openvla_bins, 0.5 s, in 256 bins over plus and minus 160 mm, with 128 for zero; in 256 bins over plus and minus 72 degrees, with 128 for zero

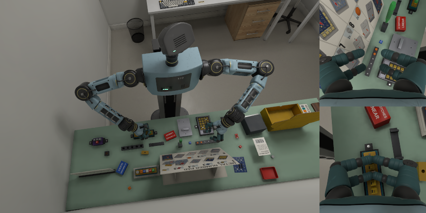R -81 190 1249, 63 36 69, 0 89 -46, 0, tips 19 -6 109, 19 7 109, -19 6 104, -19 -6 104. L 307 183 1083, -50 61 61, -44 -79 43, 29, tips 19 22 109, 19 -23 109, -19 -22 109, -19 23 109. Base. Camera 2055, -6 -45 -89

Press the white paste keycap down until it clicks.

121 130 106 129 132 134 55 128 114 129 128 142 130 128 142 130 128 114 130 127 129 128 128 128 128 66 128 128 128 128 128 128 128 128 128 128 128 128 128 128 128
